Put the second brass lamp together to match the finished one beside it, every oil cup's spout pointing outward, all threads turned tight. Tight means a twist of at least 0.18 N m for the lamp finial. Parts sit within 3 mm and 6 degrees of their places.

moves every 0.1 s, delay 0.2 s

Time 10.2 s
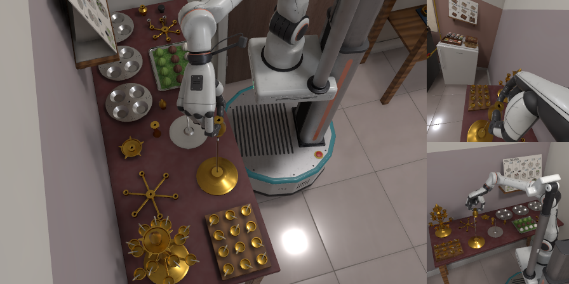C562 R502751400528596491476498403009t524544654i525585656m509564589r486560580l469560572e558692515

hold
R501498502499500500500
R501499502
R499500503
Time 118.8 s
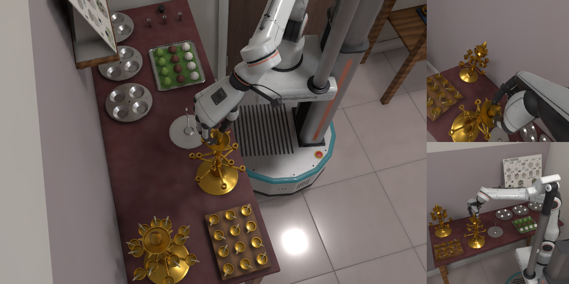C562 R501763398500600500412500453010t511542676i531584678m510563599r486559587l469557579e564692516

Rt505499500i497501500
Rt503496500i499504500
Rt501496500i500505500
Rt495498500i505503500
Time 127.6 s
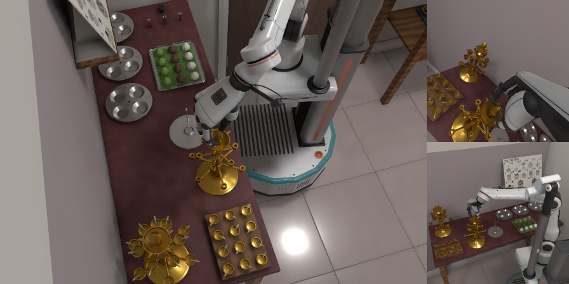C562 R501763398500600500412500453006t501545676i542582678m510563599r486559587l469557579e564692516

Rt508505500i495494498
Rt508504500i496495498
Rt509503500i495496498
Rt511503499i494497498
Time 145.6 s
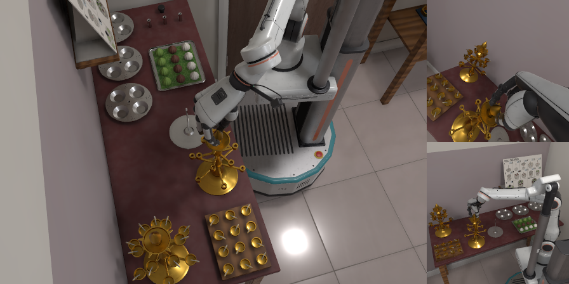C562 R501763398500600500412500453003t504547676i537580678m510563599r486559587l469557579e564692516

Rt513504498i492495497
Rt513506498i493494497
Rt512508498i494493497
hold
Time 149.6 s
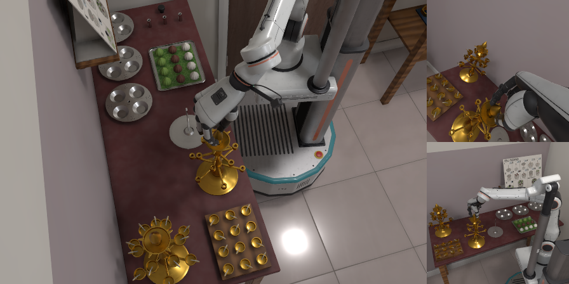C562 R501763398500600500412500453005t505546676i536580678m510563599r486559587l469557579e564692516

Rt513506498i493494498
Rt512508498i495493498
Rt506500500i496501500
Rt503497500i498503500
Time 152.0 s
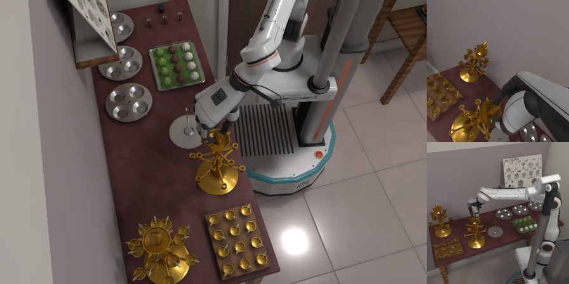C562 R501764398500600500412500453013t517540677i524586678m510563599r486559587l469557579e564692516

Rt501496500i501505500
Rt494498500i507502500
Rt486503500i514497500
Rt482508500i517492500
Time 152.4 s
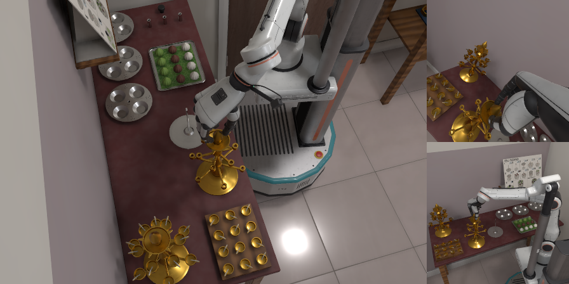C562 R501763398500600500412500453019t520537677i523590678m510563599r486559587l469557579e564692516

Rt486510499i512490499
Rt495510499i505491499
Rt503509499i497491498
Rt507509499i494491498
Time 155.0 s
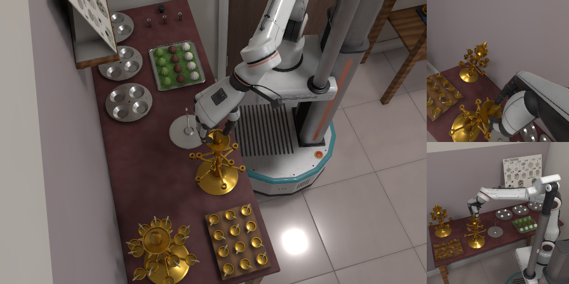C562 R501763398500600500412500453019t521538676i521593678m509562603r486557591l469557580e564692516

Rt500505499i501492498m500501498r500501499l501499501
R501499502t500503500i500496500m500501501r500501500l500500501
Rt500503501i500497501
Rt500502500i500498500m500500501r500500501
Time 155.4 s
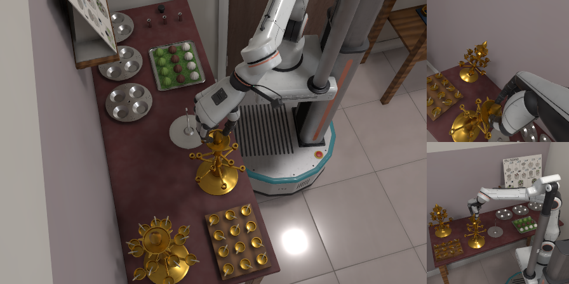C562 R501764399500600500412500453015t521540676i522589677m509562604r486557593l470555583e564692516

Rt501512497i502487496m500500496r500500497l501501497
Rt502522493i504478492r500500496
R501499501500501500500t502524492i504477491m500500495r500500496l501501496
R501499501500507500500t502526492i504475491m500500495r500500496l501501496
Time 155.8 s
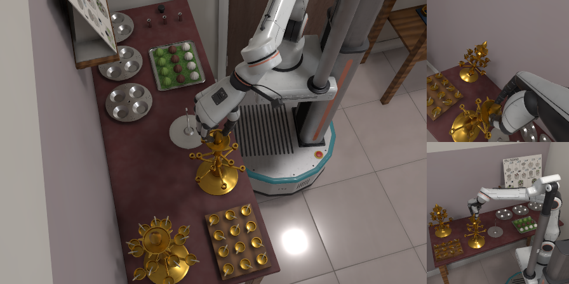C562 R501764399500600500412500453012t522542676i522588678m509562603r486557592l470556583e564692516

R500498501500514500500r500500496
R500498501500519500500m500500496r500501496l500501497
R500499502500520500500m500500496r500501496l500501497
R500499502500520500500
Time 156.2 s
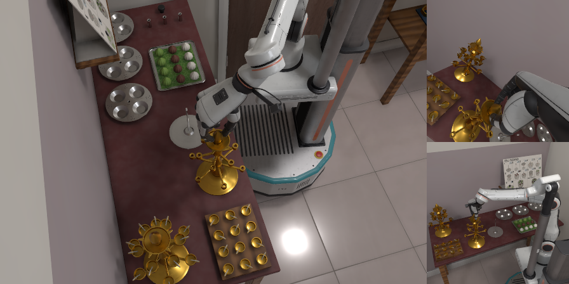C562 R501764399500600500406500466011t519543676i523588677m509562598r486557587l470557578e564692514

R500499502501521500500t508525492m500500496r500501496l500501497
R501499502501520500500m500500496r499501496l500501497
R501499502501519500500
R501499502501518499500t509525492m500501497r499502498
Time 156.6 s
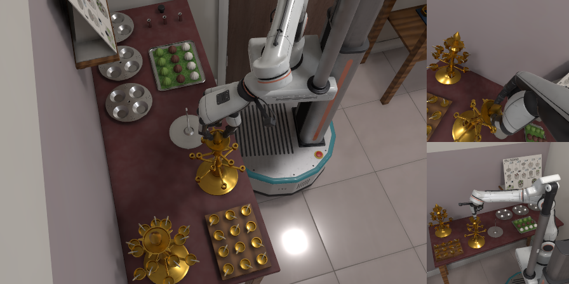C562 R501764399500600499400500500011t518543676i523588677m509562592r486559582l469559574e562694505

R501499502501516499500
R501499502501515500500
R501499502501514500500
R501499502501511499500
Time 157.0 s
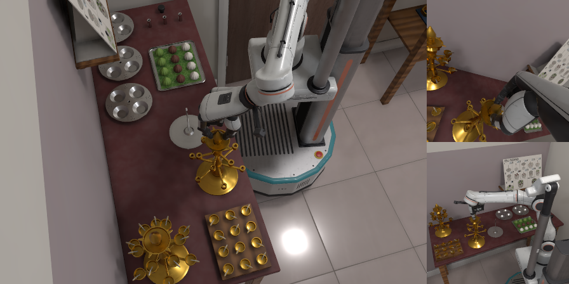C562 R501764399500600499403500525011t518543676i524587677m509563589r485560580l469559573e560696497

R501499502500507499500t510526492m500501500r500501499
R501499502500505500500
R501499502501505500500
R501499502501505499500
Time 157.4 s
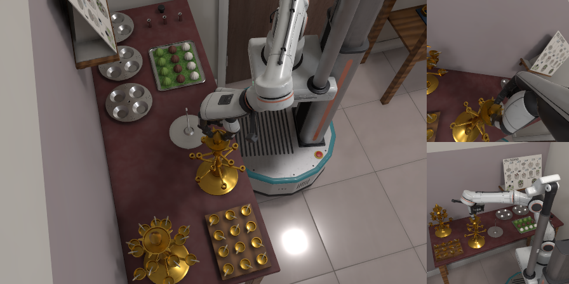C562 R501764399500600499406500535012t518543676i524587677m509564589r486561580l469559573e560698494

R501499502500505499500
R501499502500505500500t511526492i502476491
R501499502500506500500
R501499502500506500500
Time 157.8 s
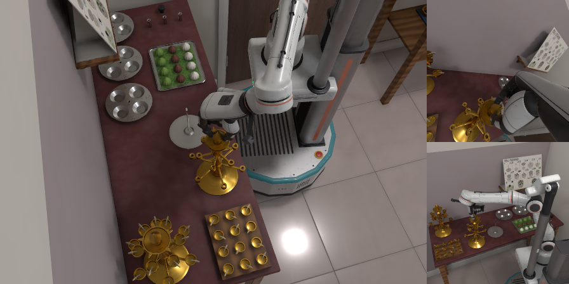C562 R501764399500600499409500542012t518543676i524587677m509564589r486561580l469559573e559699491

R501499503500505499500t512526492i503477492
R501499502501505499500
R501499501500500500500
hold
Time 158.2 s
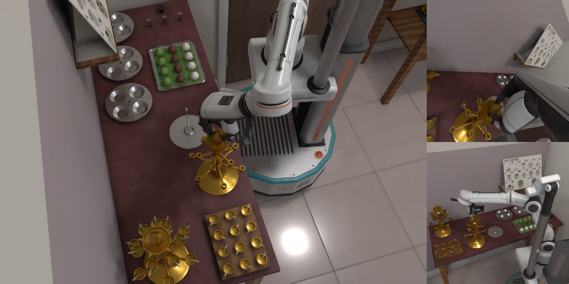C562 R501764399500600500413500549012t519543676i523587677m509564589r486561580l469559573e558700488

hold
R500499501
hold
Rt511524493i503479493
R500499502t505511497i501490497
R499499502t500499500i500501500
Rt500499500
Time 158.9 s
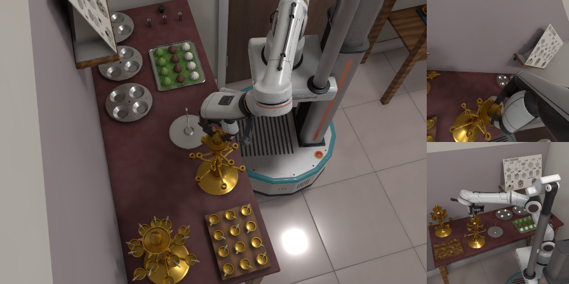C562 R501764399500600499411500546012t520543676i523588677m509564589r486561580l469559573e559700489

R499499502t501499500i500502500
R499497502t501499500i500502500
R500494501t501497500i500504500
R500487500t501496500i499506500m500497505r500497504l501497504
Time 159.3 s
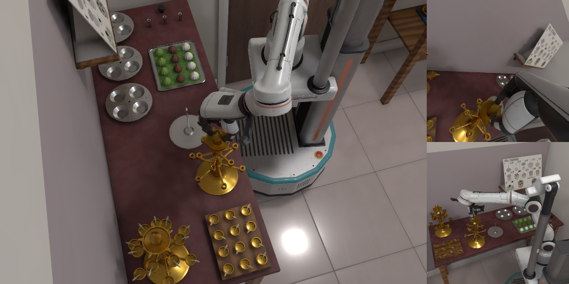C562 R501763399500600499412500547016t519540676i523589678m509564589r486561580l469559573e558700489

R500481499t502496500m500499505r500497509l501496505
R497484491t501498500i499504500m499498512r500499507l500499506
R494494479500500501500t501501500i499501500m499500513r500499510l501499509
R493510466500501501500t501505500i500498500m500500509r500499506l501500506
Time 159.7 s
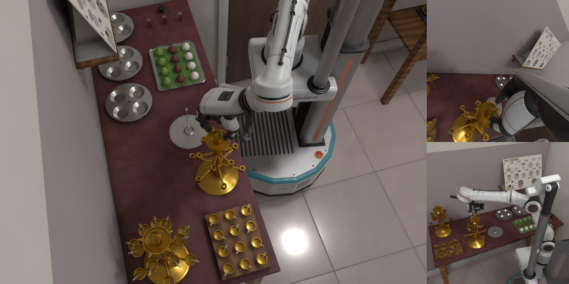C562 R501757398500600499412500547023t521535676i522596678m509562594r486558586l469556577e558700489

R495524459499501501500t501500500i500501500m500501505r500499505l501499505
R498532455499501501500t500501500i500499500m500500501l500500501
R502534454498501501500t500499500
R507536456497501502500
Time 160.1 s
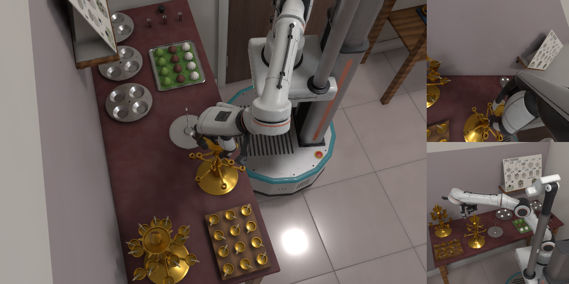C562 R498763383498600499412499548021t522538676i522597678m509562605r486557593l470555584e555709475

R511540459496502502500
R514543464496502502500
R515546468496502503500
R517547472495502503500
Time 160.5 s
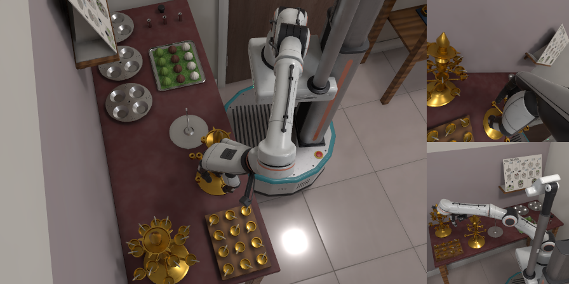C562 R503782362496600497414498551021t522537676i522596678m509562605r486557594l469555584e555731453

R519551476495503503500
R519550482495503503500
R519550486496503503500
R516544489497502502500
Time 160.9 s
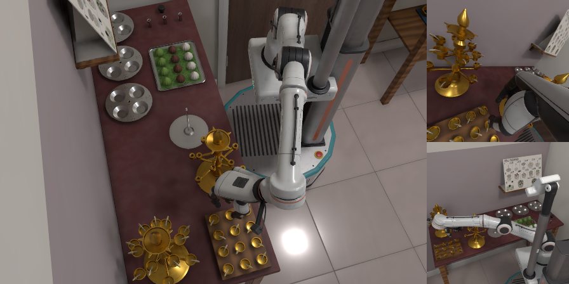C562 R510804351491599492417497555021t522537676i522596678m509562605r486557594l469555584e559743446

R513538491497502502500
R509529495
R506521498498501501500
R502512499
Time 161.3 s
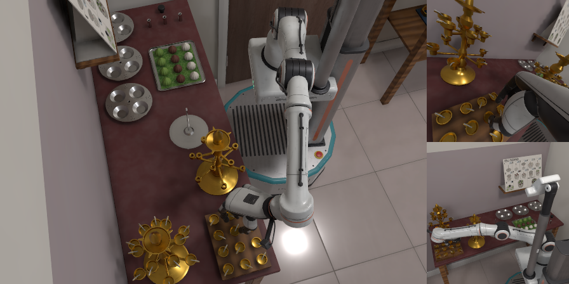C562 R516820347488599489419496558021t522537676i522596678m509562605r486557594l469555584e561749443

hold
R500500501
R500499502
hold
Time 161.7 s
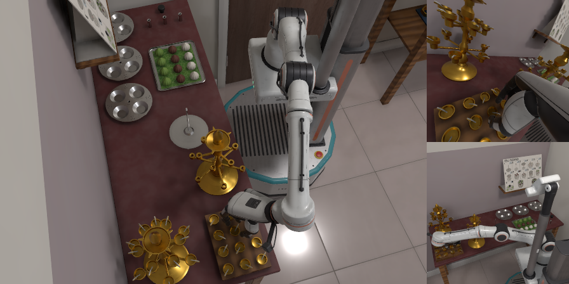C562 R516824347487598488419496559021t522537676i522596678m509562605r486557594l469555584e562752442

hold
hold
R499503501500499500500
R498507501
R498509501
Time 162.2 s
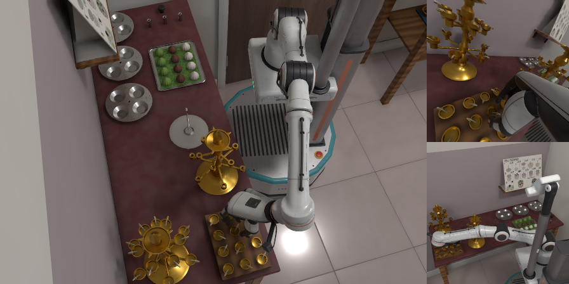C562 R516824347487598488419497558021t522537676i522596678m509562605r486557594l469555584e562751442

R499508501
R500508502
R500507502
R500504501
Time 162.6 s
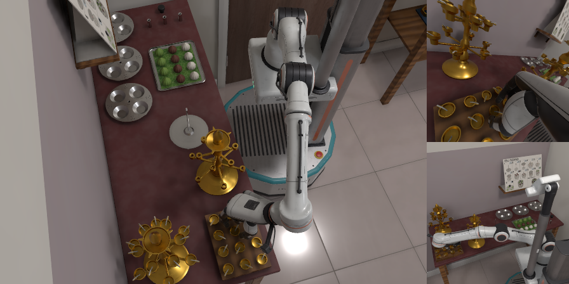C562 R516829347487598488418496558021t522537676i522596678m509562605r486557594l469555584e562752442

R500502501
hold
Rt500499500
hold
Rt500503500i500496500
hold
R500500502501500500500
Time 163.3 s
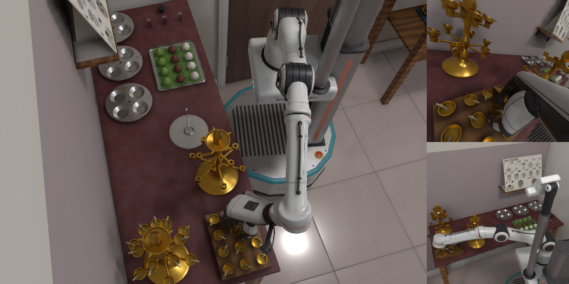C562 R516830346487598487419497558021t522538676i522596678m509562605r486557594l469555584e562753442

Rt500504500i500496500
hold
Ri500496500
Rt500502499i500498499
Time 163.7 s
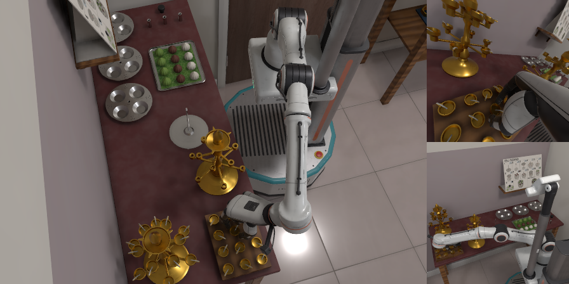C562 R516830347487598488418497558016t522540677i522592678m509561605r486557594l469555584e562754442

Rt500506498i500495498m500500497r500500497l501500498
Rt500510498i501491498m500500495r500500496l501501496
Ri501492498r500500496
Rm500500495r500500496l501501496
Ri501491498m500500496r500500496l501501497
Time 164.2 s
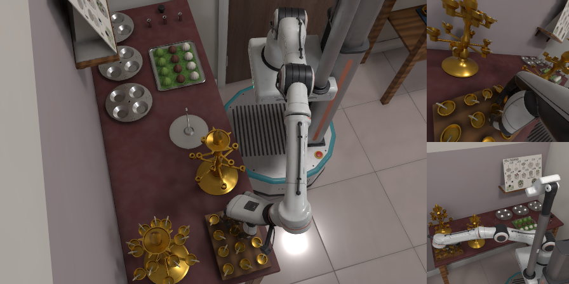C562 R516830347487599488419497558014t522541676i522590678m509562601r486557591l470556582e562754442

Rm500500496r500501496l501501497
Rt500510498m500500496r500501496l500501497
Ri501492498m500500496r500501496l500501497
R500499501m500500496r500501496l500501497
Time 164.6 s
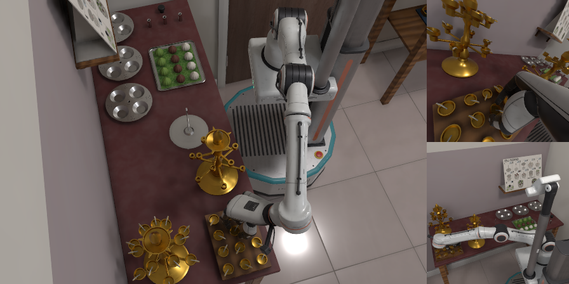C562 R516830347487598488419497558014t522541676i522590678m509562597r486557586l470557578e562754442

R500497502m500500496r499501496l500501497
R500493502t500508498i500493498m500501497r499501497l500501497
R500488501t500505499i500496499m500502498r499502498l500501499
R502484503t500504499i500497499m500501501r500502501l501500501
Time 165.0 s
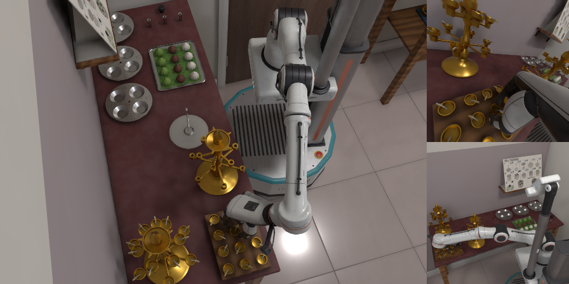C562 R516830347487599488419496558014t522541677i522590678m509562592r486559582l469559574e562754442

R504482508500501500500m500500503r500501503l501499502
R509480515500502501500m500499504r500500503l501498503
R514479523500504502500i501495499r500499502
R521479532500505502500
